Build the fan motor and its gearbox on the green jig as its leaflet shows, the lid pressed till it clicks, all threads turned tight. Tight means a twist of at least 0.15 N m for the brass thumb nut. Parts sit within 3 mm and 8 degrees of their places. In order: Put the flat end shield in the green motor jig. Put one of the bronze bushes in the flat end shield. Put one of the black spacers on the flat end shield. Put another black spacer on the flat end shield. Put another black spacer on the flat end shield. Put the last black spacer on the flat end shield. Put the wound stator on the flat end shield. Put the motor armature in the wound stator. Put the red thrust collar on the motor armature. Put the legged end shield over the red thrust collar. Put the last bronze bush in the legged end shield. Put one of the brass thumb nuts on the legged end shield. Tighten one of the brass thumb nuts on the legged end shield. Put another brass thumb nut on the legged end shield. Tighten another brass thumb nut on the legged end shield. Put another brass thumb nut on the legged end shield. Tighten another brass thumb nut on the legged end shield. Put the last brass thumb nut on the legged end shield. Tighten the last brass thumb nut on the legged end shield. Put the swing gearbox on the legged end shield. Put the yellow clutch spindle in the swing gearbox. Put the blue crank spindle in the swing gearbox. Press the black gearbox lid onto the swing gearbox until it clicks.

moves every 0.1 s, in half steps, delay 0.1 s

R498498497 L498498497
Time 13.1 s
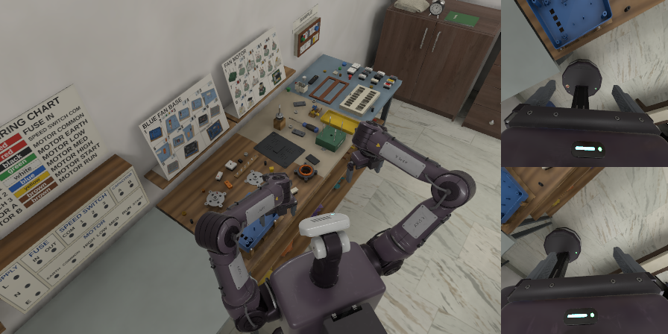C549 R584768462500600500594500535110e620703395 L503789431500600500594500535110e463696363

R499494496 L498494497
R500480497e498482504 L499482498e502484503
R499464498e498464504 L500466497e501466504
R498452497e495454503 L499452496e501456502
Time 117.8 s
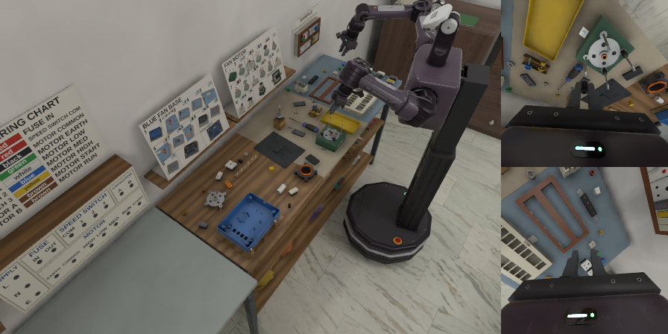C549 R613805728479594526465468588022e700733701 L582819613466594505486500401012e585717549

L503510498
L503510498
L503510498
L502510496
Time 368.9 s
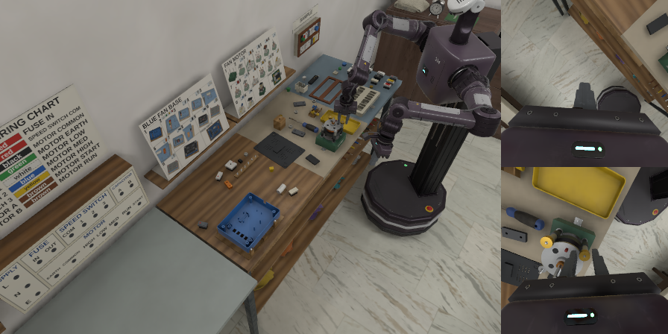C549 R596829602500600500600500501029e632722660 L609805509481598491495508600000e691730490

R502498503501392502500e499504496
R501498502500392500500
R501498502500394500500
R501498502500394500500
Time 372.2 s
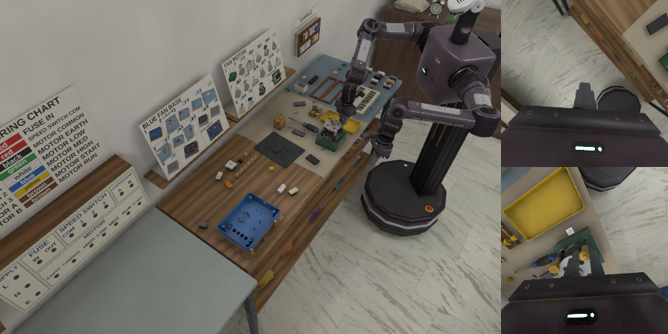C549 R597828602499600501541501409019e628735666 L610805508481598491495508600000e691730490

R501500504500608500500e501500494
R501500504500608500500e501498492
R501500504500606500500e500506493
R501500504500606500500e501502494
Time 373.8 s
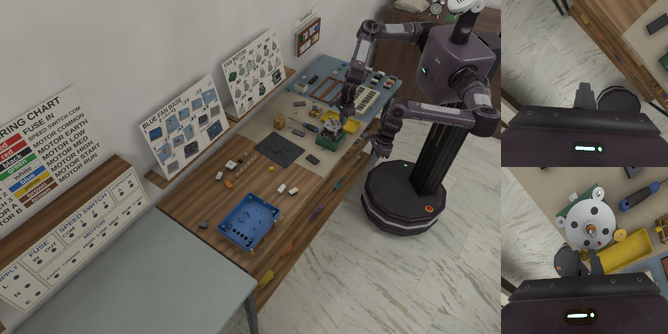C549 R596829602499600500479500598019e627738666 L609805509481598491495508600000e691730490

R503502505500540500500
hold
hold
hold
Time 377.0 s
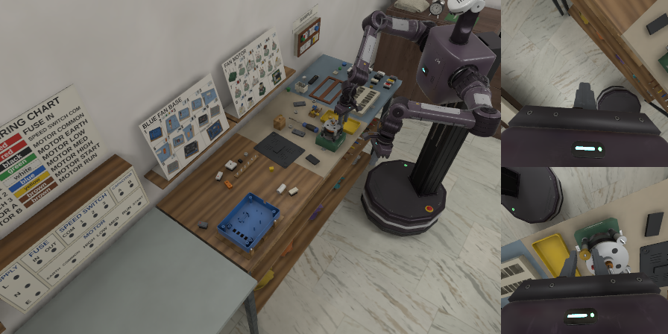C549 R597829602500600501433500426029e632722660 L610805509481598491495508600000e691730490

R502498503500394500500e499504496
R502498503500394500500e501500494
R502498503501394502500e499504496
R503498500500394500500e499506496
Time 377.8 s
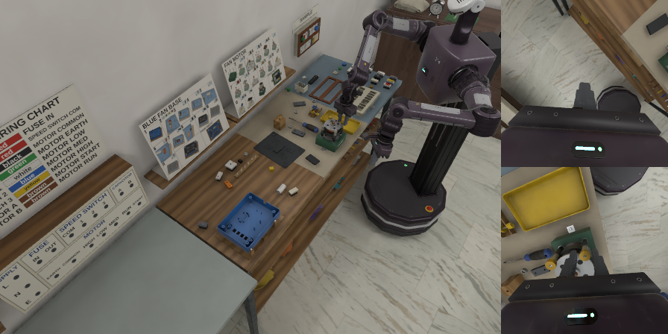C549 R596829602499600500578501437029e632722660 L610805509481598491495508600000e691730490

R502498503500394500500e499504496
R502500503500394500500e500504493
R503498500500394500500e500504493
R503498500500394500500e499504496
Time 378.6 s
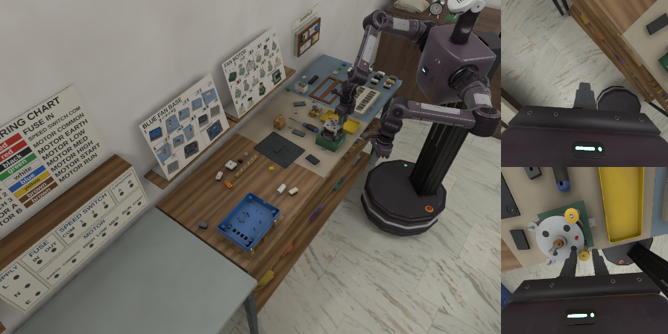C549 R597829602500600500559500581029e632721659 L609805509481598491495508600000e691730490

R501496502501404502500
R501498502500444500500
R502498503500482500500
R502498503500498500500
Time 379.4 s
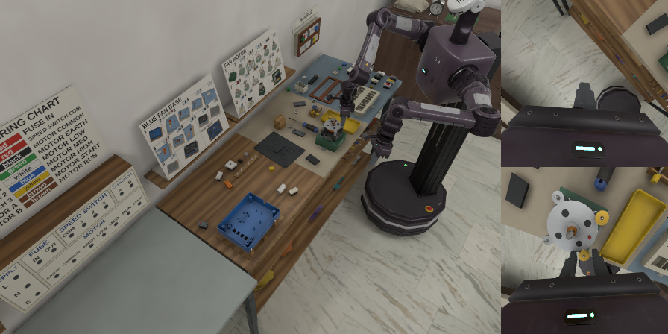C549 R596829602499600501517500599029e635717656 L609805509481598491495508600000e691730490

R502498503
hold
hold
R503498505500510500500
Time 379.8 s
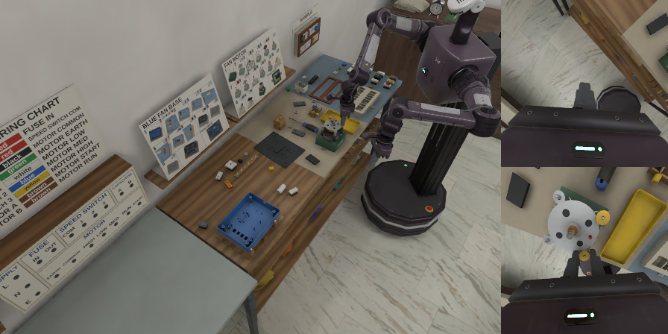C549 R596829602499600500517500599020e634717656 L610805508481598491495508600000e691730490

R503498505500550500500
R502498503500590500500
R502498503500604500500
R502498503498606501500
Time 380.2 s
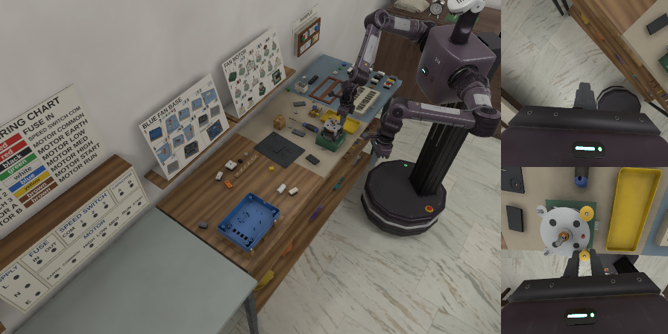C549 R596829602499600501559500581020e633720658 L609805509481598491495508600000e691730490

R502498503498608501500
R503498505497608500500
R503498505497606500500
R503498505500606500500
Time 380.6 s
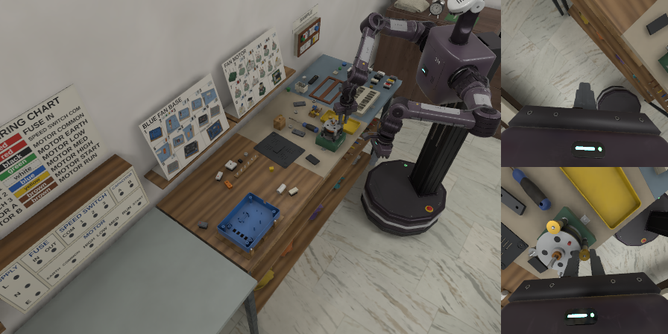C549 R596829602499600500599501513020e630726662 L609805508481598491495508600000e691730490

R503498505500608500500
R503498505500608500500
R502498503500608500500
R501498502498608501500e498514497
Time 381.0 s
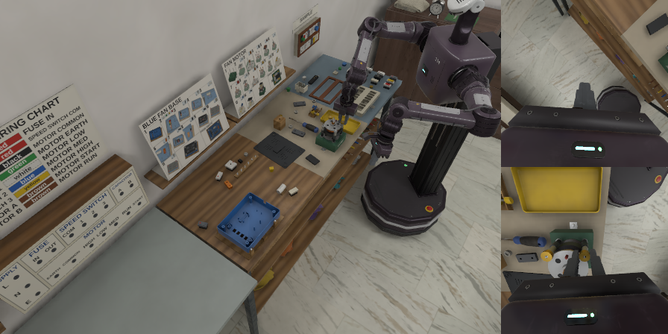C549 R597829602499600501571501430020e628735665 L610805509481598491495508600000e691730490

R500498503498606501500e499506496
R500498503500606500500e501500494
R500498503500608500500e501500494
R498498504500608503500e500504493
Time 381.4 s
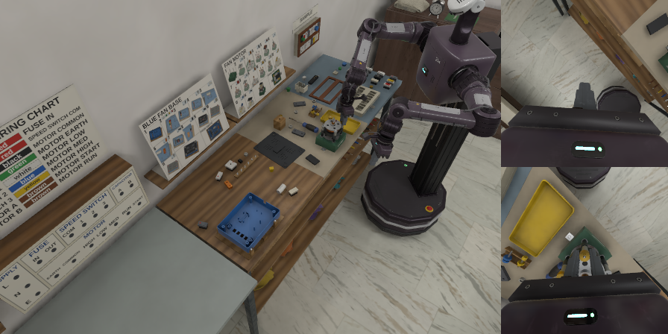C549 R597829602500600500499500400019e628735665 L610805508481598491495508600000e691730490

R499498506500608503500e501498494
R499498506500608500500e501500494
R502498506499608498500e500502490
R503498505500608500500e500502490
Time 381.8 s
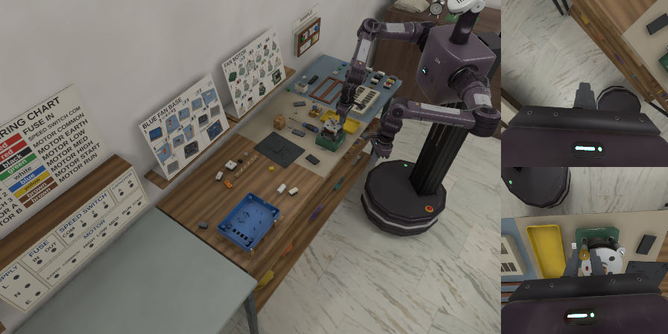C549 R596829602500600500427500432020e628735666 L609805509481598491495508600000e691730490

R505498504500608500500e500504493
R506500501500608500500e500508493
R504500502500608500500e500506493
R504500502500608500500e501500494
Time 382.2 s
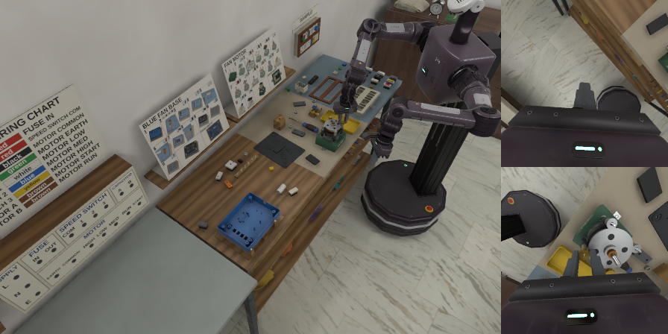C549 R596829602499600501400499496021e628735665 L610805509481598491495508600000e691730490

R502498503497606500500e499504496
R501498502498606501500e500502497
R501498502500608500500e500506493
R501498502500598500500e501500494
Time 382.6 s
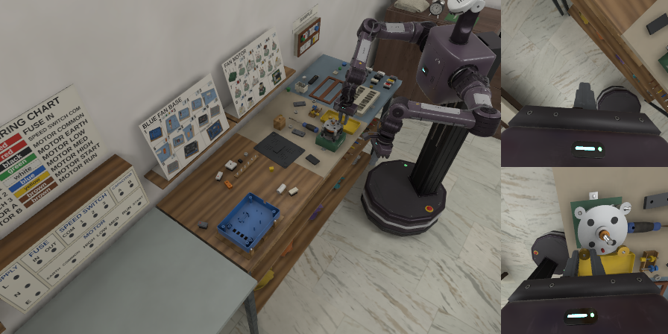C549 R597829602500600501435499576021e628735665 L610805509481598491495508600000e691730490

R500498503498558501500
R501498504500520500500
R501498504500504500500
hold
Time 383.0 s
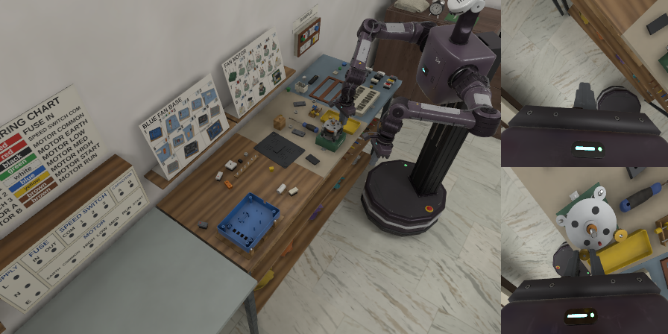C549 R597829602500600500457500591019e628735665 L610805508481598491495508600000e691730490

R502498503500500500510
hold
hold
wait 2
R502500503
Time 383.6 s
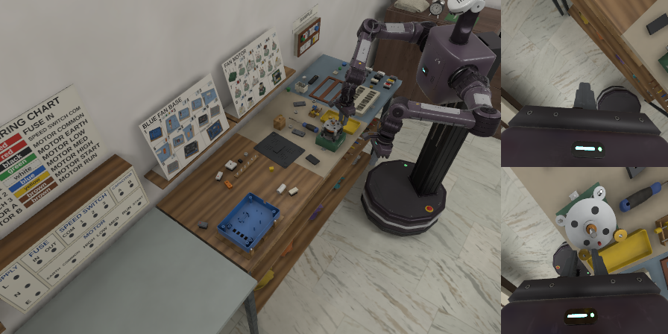C549 R596829602500600500458500591029e628735665 L609805509481598491495508600000e691730490

hold
hold
R504498502498494501500
R504498502500458500500
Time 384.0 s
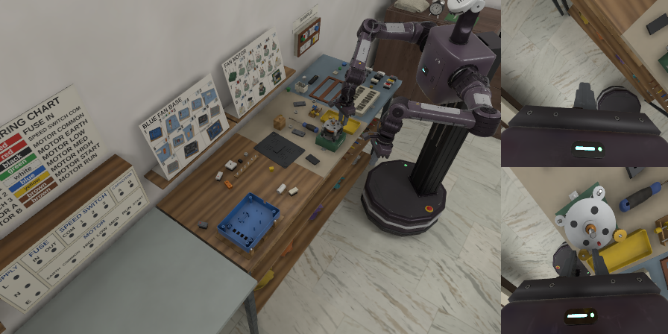C549 R596829602500600500457500590029e628735665 L609805509481598491495508600000e691730490

R501498502500422500500e506478484
R501498502500406500500
R502498503501402502500
R502498503501402502500
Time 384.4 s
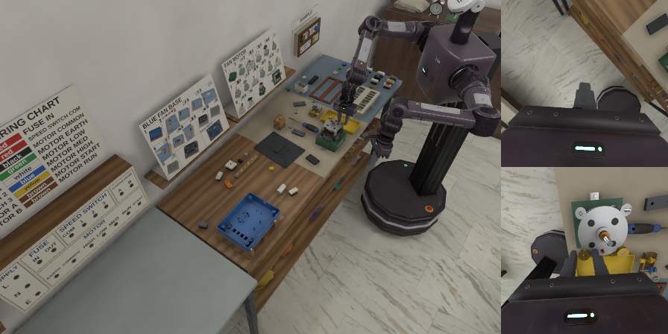C549 R596829602499600501410499544029e629730664 L610805509481598491495508600000e691730490

R502498503500404500500e509476481
R501498502500404500500
R502498503500402500500
R502498503500402500500
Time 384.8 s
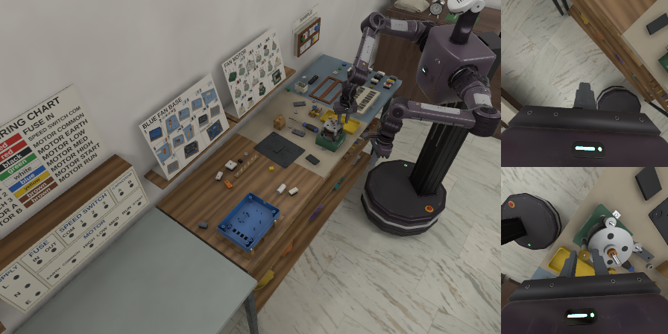C549 R596829602500600501404500472029e631724661 L610805509481598491495508600000e691730490

R502498503500402500500
R501498502500402500500e501500492
R503498500500404500500e496512498
R502500503500404500500
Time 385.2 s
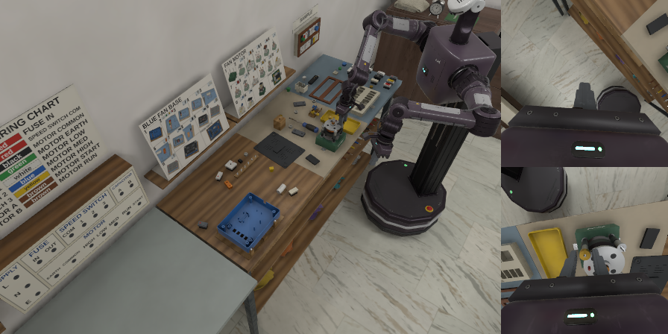C549 R597829602500600500448500414029e631723660 L610805509481598491495508600000e691730490

R502498503500402500500e501502494
R503498500500402500500e498508497
R502498503500410500500e499504496
R502498503501444502500
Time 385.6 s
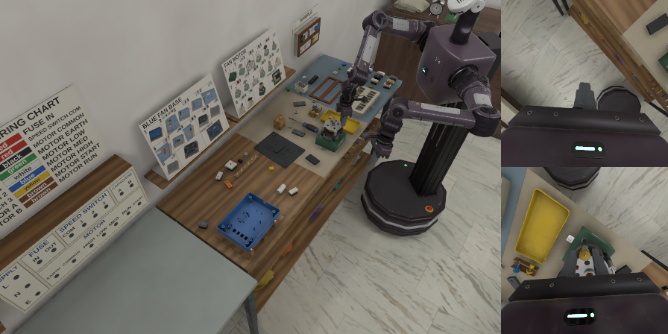C549 R596829602500600501518501402029e632722660 L609805509481598491495508600000e691730490

hold
hold
hold
R502498503499500498471
hold
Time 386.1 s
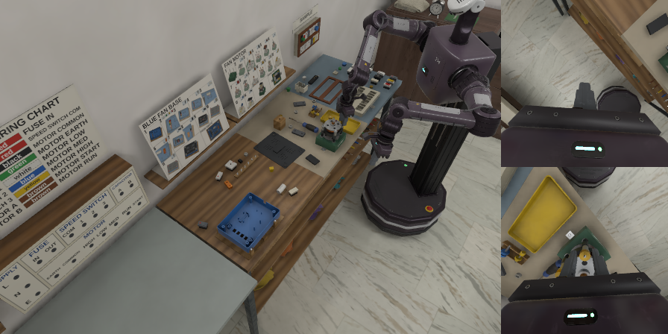C549 R597829602499600501526501403029e632722659 L610805509481598491495508600000e691730490

hold
R501500502
hold
hold
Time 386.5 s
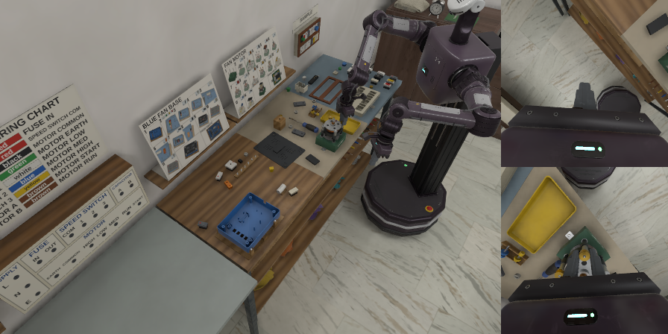C549 R597829602500600500526500403020e632722659 L610805509481598491495508600000e691730490

hold
hold
R501500504500546503500
R501500504500592503500
R501500504500610500500
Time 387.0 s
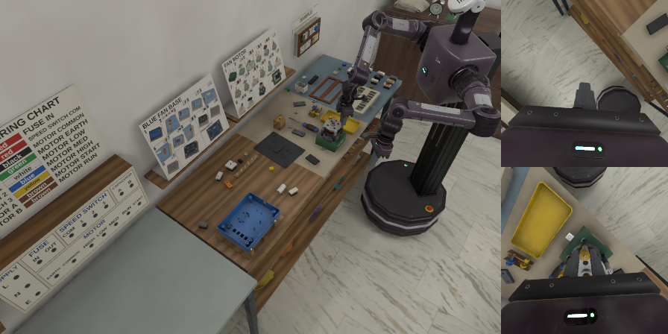C549 R597829602499600500493500400021e631725661 L610805508481598491495508600000e691730490

R501500504499610498500
R503500505499608498500
R502498503500490500500
hold
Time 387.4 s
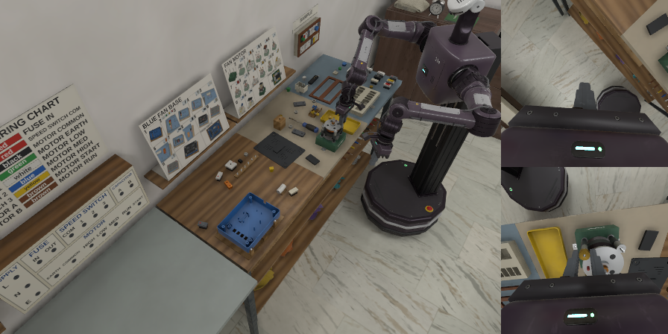C549 R596829602499600500447500415020e629730664 L609805509481598491495508600000e691730490

hold
hold
hold
R506498501500546500500e498512497
R506498501498584501500
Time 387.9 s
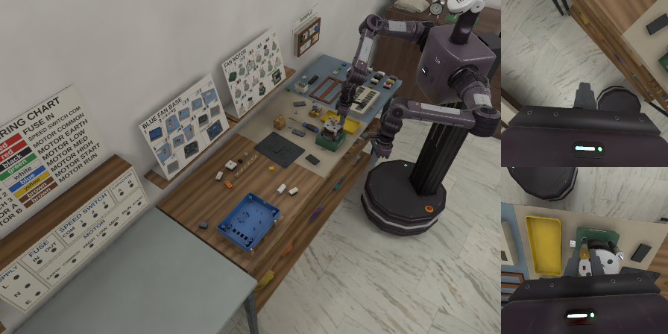C549 R596829602499600500456500410019e629729663 L609805509481598491495508600000e691730490

R504498502498562501500
hold
hold
R502498503500500500500
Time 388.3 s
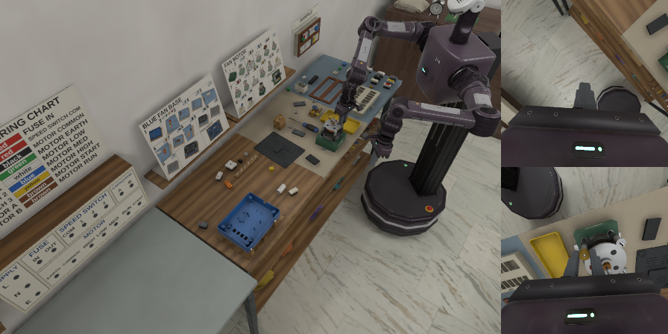C549 R596829602499600500424499435020e628732665 L609805509481598491495508600000e691730490

R502498503500500500510
R502498503500500500509
hold
hold
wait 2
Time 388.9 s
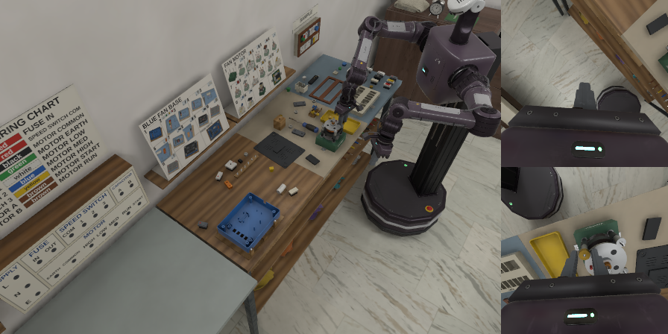C549 R596829602499600500424499435029e628732665 L610805509481598491495508600000e691730490

R503498500500494500500
R503500500500464500500
R501500502500430500500e507478483
R502498503502416499500
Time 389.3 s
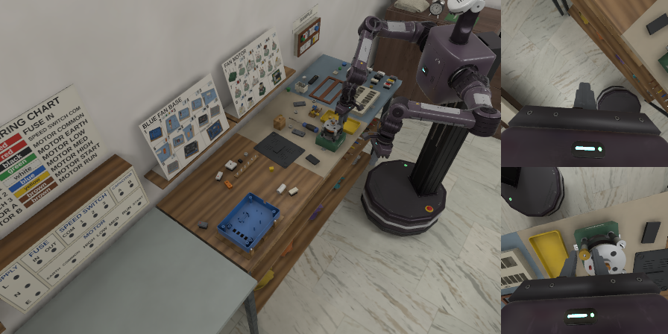C549 R596829602499600500437500422029e629729663 L609805509481598491495508600000e691730490

R502496503500414500500
R504498502500414500500
R502498503500420500500
R502498503500450500500
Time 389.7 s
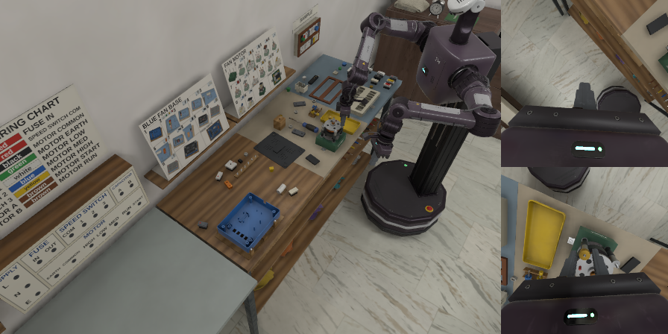C549 R597829602499600501498501400029e631724661 L610805509481598491495508600000e691730490

hold
R501500502500498500500
hold
hold
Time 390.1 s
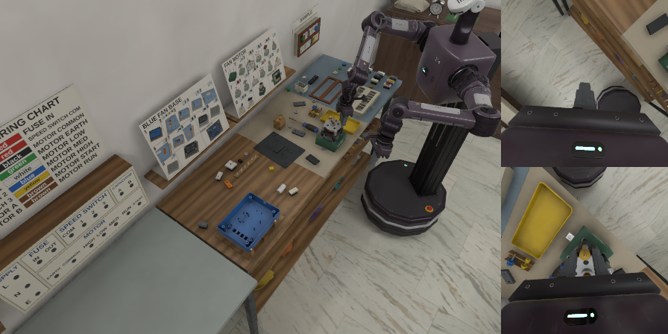C549 R596829602499600501513501401029e631724661 L610805509481598491495508600000e691730490

R502484503
R505468507
R512460528500492500500
R521462554500484500500
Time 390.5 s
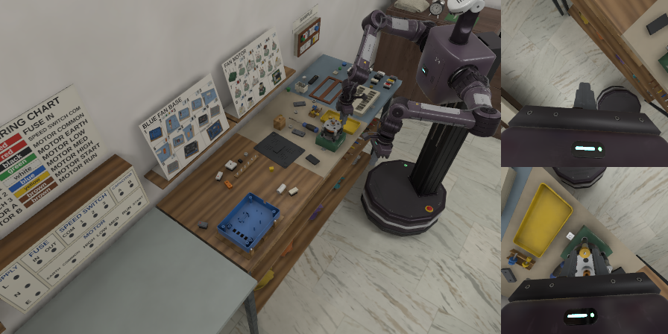C549 R597824603499600501513501401029e632720664 L609805509481598491495508600000e691730490

R528476574500476500500
R531494581500470500500e512472565
R528502574500472500500e510484559
R524502561500478500500e503504557
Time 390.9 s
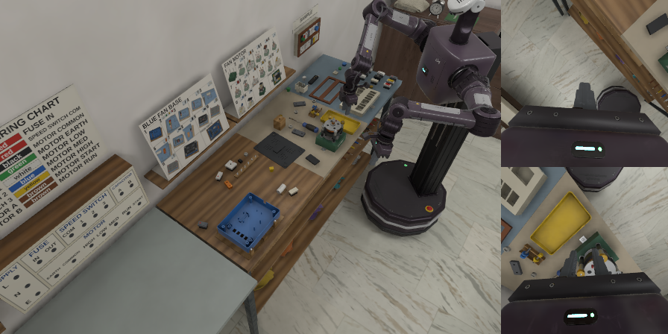C549 R602821616499600500529501404029e634715675 L610805509481598491495508600000e691730490

R520502545500486500500e501510543
R514500530
R506498515500498500500
hold
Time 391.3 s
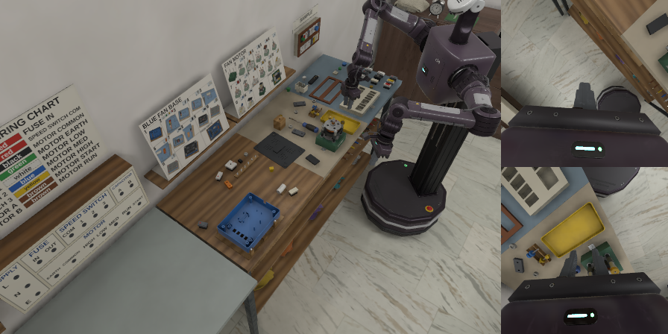C549 R606821626499600500540501408029e635715686 L609805509481598491495508600000e691730490

hold
hold
hold
B500500499
B500500492
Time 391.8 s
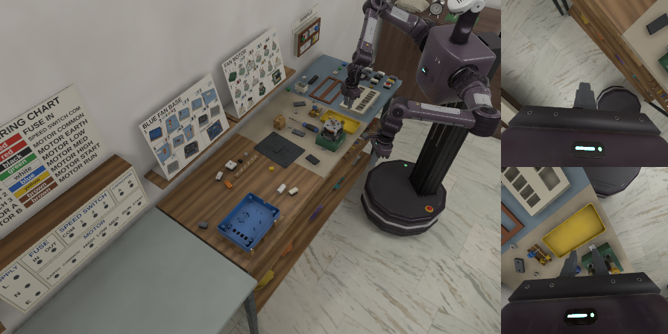C549 R606821627499600500541501409029e636715686 L609805509481598491495508600000e691730490

B500500480
R502500503 B500500465
B500500452
B501501441
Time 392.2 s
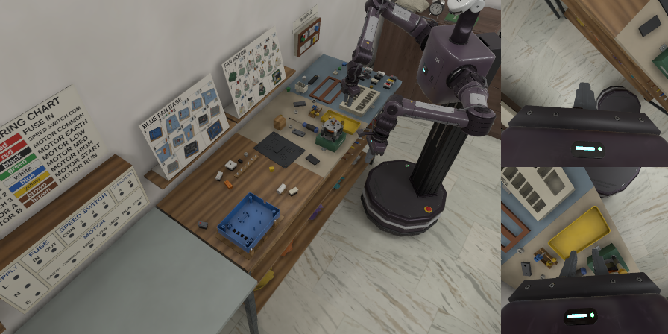C549 R607821636499600500533501406029e643715695 L602805518481598493503508600000e679730494

B501501434
B500500429
B500500428
B500500430
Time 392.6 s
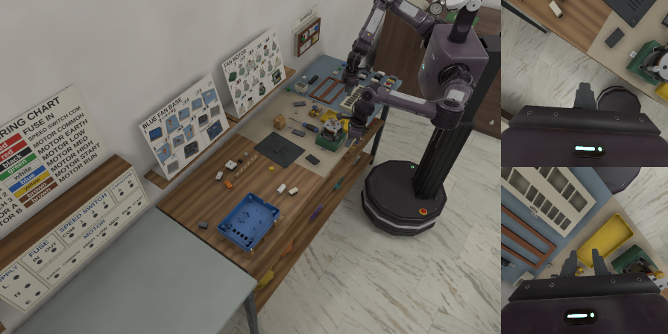C549 R613821659499600501513501401029e661715710 L583805545480598497523508597000e654730507

B500500436
B500501444
B501501454
B501500467
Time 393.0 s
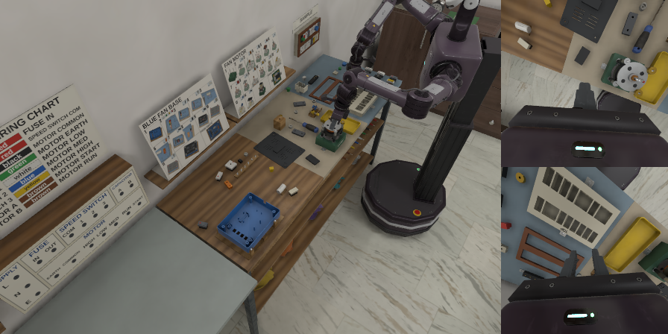C549 R622821678499600500496500400029e675715718 L573805570479598500539508592000e639730518

B500500482
hold
hold
hold
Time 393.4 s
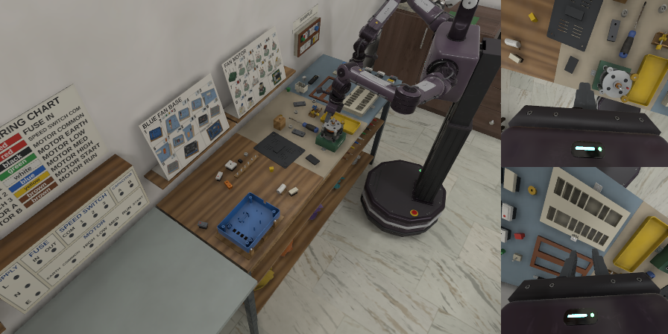C549 R626821684499600501490500401029e681715721 L570805580479598501545508589000e633730523

hold
hold
hold
hold
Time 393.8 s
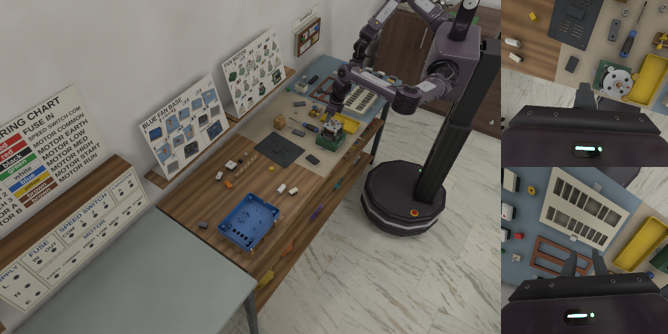C549 R626821684499600501490501400029e681715721 L570805580479598502545508589000e633730523

hold
R514504510
R528514522500498500500
R545526539500494500500e526528543
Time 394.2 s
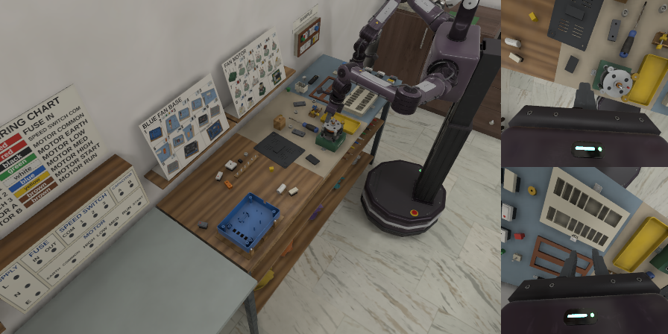C549 R628822685499600501490501400029e683715724 L570805580479598502545508589000e633730523

R561534552500492500500e541546564
R573540561500488500500e554550569
R578542565500486500500e565552567
R581544565499484498500e574558563
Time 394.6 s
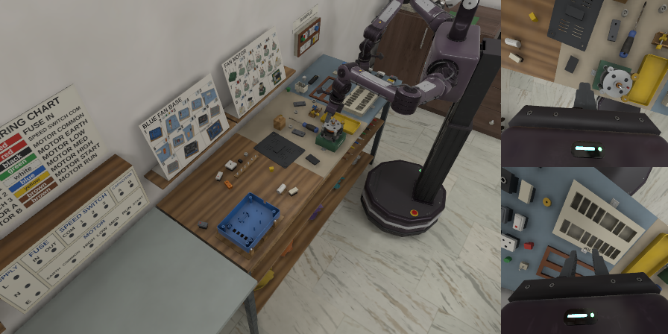C549 R639829695499600501496501400029e691723734 L570805580479598502545508589000e633730523

R578544565499484498500e582564557
R574542563500486500500e584562546
R568542557500488500500e580556534
R553542543500492500500e554542518
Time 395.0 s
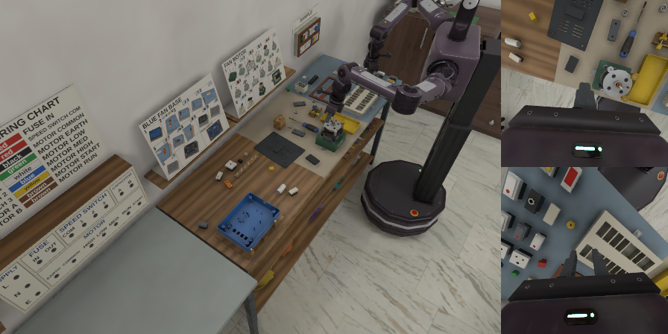C549 R658840710500600500509500400029e715739749 L571805580479598502545508589000e633730523

R534542527500496500500e531532510
R516536513e507526503
R505526504e494522499
R500512500e492512499
